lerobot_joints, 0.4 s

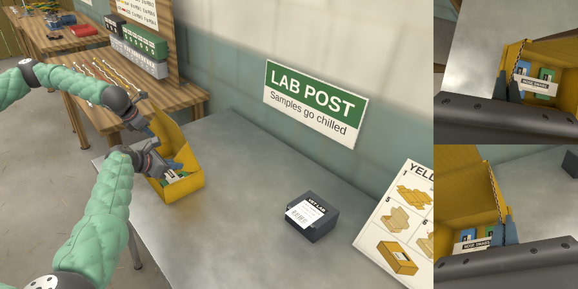R joints 104 28 -107 110 36 -63 91, 866 49 142, 84 19 -51, 22 -98 0, 2. L joints 100 53 -94 112 69 -83 75, 819 267 145, 47 12 -87, 25 -97 1, 2. Torso joints 485. Base. Camera 697 -721 787, 30 75 -59, 93 -38 -1
{"right_j1.pos": 104.5, "right_j2.pos": 27.8, "right_j3.pos": -107.0, "right_j4.pos": 109.7, "right_j5.pos": 36.0, "right_j6.pos": -62.7, "right_j7.pos": 90.8, "right_grip.pos": 2, "left_j1.pos": 100.1, "left_j2.pos": 52.7, "left_j3.pos": -93.6, "left_j4.pos": 111.9, "left_j5.pos": 68.9, "left_j6.pos": -83.3, "left_j7.pos": 75.2, "left_grip.pos": 2, "t1.pos": 484.6, "forward.pos": 0.0, "left.pos": 0.0, "turn_left.pos": 0.0}

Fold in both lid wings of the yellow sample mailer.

{"right_j1.pos": 98.8, "right_j2.pos": 28.0, "right_j3.pos": -108.5, "right_j4.pos": 113.4, "right_j5.pos": 12.5, "right_j6.pos": -69.5, "right_j7.pos": 103.7, "right_grip.pos": 0, "left_j1.pos": 97.4, "left_j2.pos": 54.4, "left_j3.pos": -96.2, "left_j4.pos": 120.1, "left_j5.pos": 49.0, "left_j6.pos": -81.2, "left_j7.pos": 87.4, "left_grip.pos": 0, "t1.pos": 484.1, "forward.pos": -0.1, "left.pos": 0.0, "turn_left.pos": 0.0}
